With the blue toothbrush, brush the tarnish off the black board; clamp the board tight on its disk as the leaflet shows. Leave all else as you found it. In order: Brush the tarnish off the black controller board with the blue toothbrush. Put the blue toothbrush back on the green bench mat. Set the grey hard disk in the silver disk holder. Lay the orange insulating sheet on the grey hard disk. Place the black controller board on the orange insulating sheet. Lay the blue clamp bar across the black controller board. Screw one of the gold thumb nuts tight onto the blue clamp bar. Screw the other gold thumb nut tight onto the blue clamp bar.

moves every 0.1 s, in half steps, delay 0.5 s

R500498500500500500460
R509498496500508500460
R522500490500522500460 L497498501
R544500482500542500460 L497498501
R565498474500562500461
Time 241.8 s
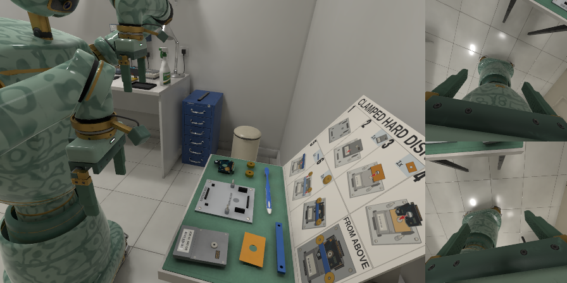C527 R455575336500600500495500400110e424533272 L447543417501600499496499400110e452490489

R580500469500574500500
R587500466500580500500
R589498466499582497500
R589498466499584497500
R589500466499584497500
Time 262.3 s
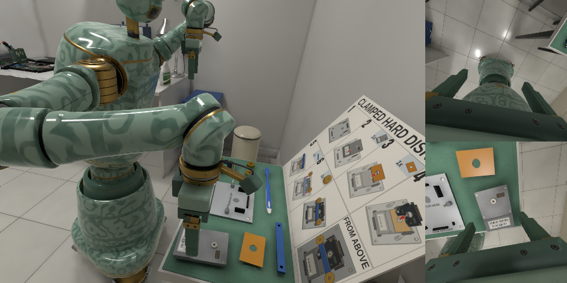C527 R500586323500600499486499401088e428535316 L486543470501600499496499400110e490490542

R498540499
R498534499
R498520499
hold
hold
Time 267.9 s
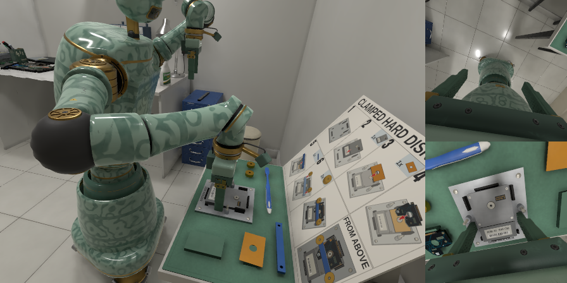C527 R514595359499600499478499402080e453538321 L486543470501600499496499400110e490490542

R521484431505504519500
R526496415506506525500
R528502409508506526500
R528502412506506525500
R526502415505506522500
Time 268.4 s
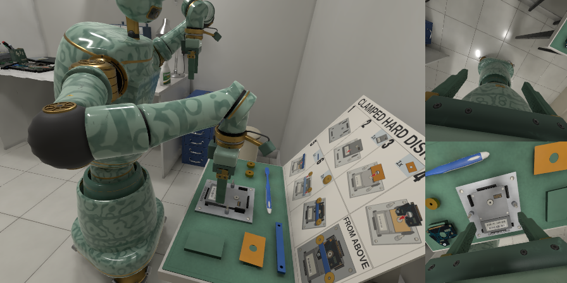C527 R515587357499600499478499403084e453536321 L486543470501600499496499400110e490490542

R521502431503504518500
R515500453502502513500
R507498474
R503498488
R500500496497500501500
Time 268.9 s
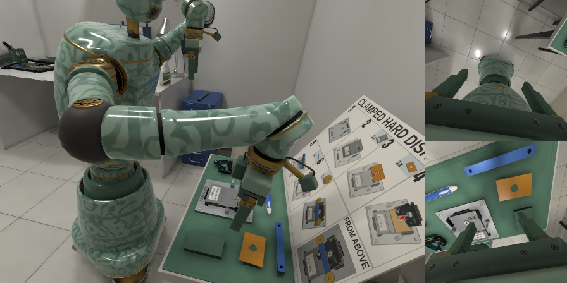C527 R522585335477597507473500404084e462535325 L486543470501600499496499400110e490490542

hold
hold
hold
hold
R497518501
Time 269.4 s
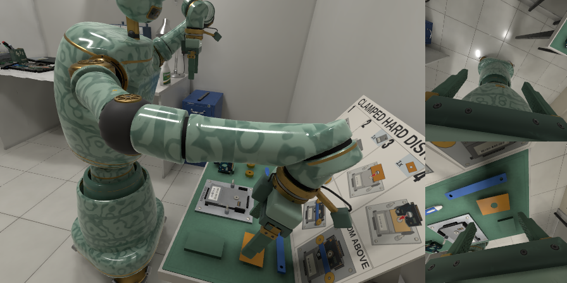C527 R525585323468594510471500404084e472534330 L486543470501600499496499400110e490490542

R497536501
R497540501
R497534501501500498500
R498520499
R500508500
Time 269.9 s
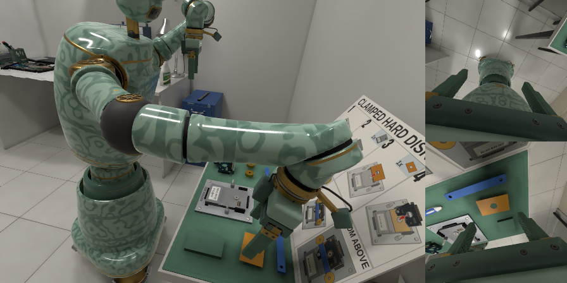C527 R525586323467594509471499404084e472535330 L486543470501600499496499400110e490490542

hold
hold
R497498501500502500496
hold
R500498500500500500496
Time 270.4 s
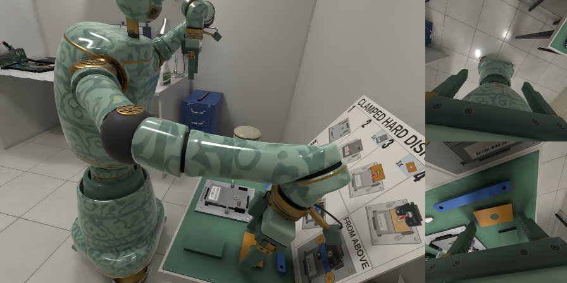C527 R525595323468594510471500404084e472539330 L486543470501600499496499400110e490490542

R500498500
R500498500500500500496
hold
R497498501500500500496
hold
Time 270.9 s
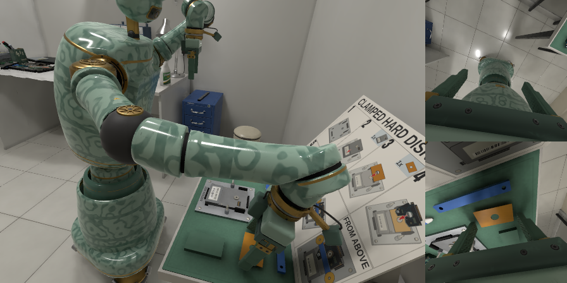C527 R525595323468594510470500405076e472539330 L486543470501600499496499400110e490490542

R500500500500500500496
R500500500
R499500502500500500496
hold
hold
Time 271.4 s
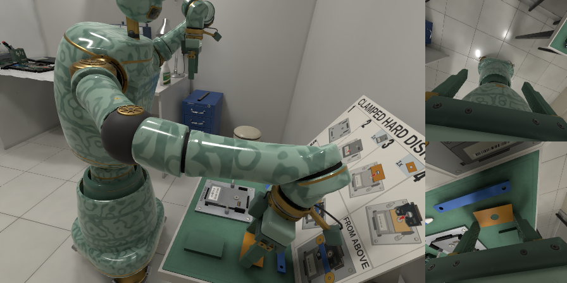C527 R525595323467594510470500405068e472539330 L486543470501600499496499400110e490490542

R498478503
R497458512
R491458541500496500500
R486468572500494500500
R484482591502494501500
R484494598502494501500
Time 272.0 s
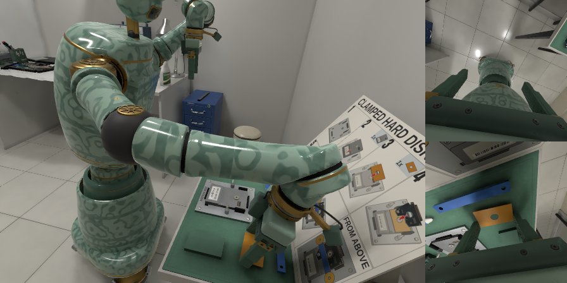C527 R525594323467594510470499405067e472539330 L486543470501600499496499400110e490490542

R483500596502494501500
R485500585502494501500
R489498564
R494498541
R496500521
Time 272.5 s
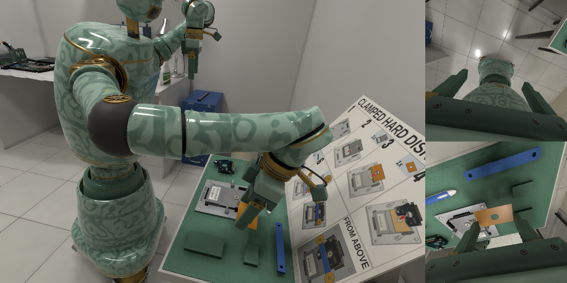C527 R522586339468594508474499403067e469534328 L486543470501600499496499400110e490490542

R498500508500498500500
hold
R499498502500500500500
hold
hold
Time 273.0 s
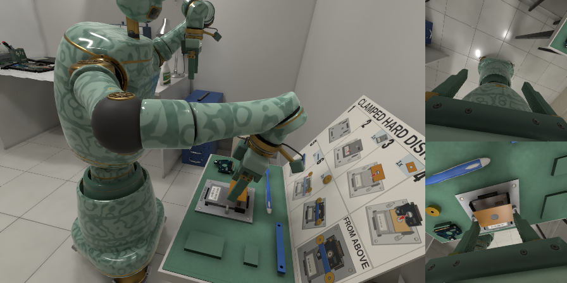C527 R520586357467594507477500403067e470534329 L486543470501600499496499400110e490490542

R500502500
R502508501
R502516501
R500522500
R498522499
R498516499
R499512502
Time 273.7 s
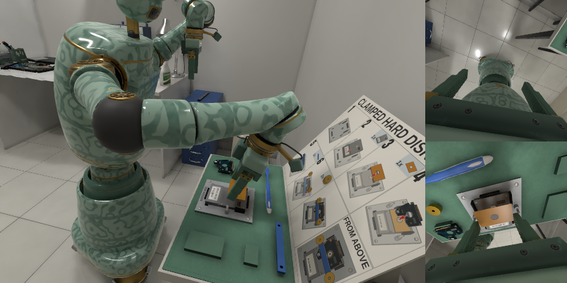C527 R520587357467594507478500402067e470534329 L486543470501600499496499400110e490490542

R499508502
R500504500
R498502499
hold
hold
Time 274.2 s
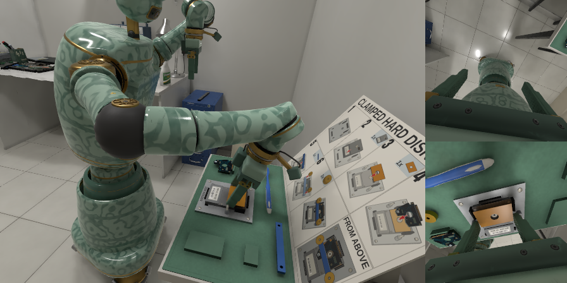C527 R520592357467594507478500402067e470536329 L486543470501600499496499400110e490490542

R499502502500500500510
R499502502500500500504
hold
hold
R497496501
R497490501
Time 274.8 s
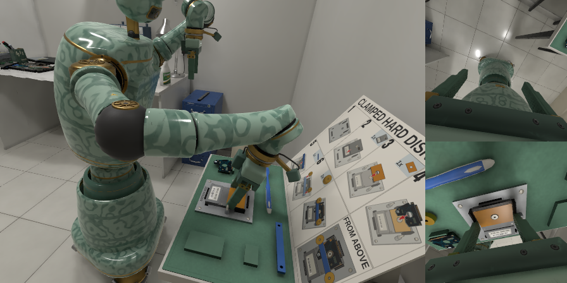C527 R520593357467594507478500402067e470537329 L486543470501600499496499400110e490490542

R500478500
R500466500
R498460508500500500512
R495464520
R493474542500498500500
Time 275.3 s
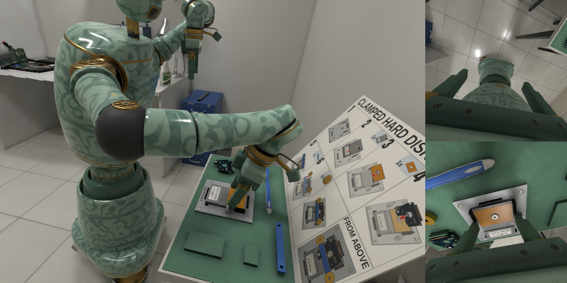C527 R520593357467594507478500402071e470537329 L486543470501600499496499400110e490490542

R489488571499496502500
R485498589499496502500
R483506596500494500500
R484508594
R486506588502496501500
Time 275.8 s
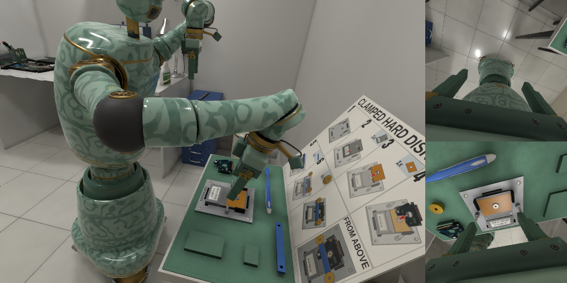C527 R520585359467594507478500403083e470533329 L486543470501600499496499400110e490490542

R486504572
R491504549502498501500
R496502526
R498500511
hold
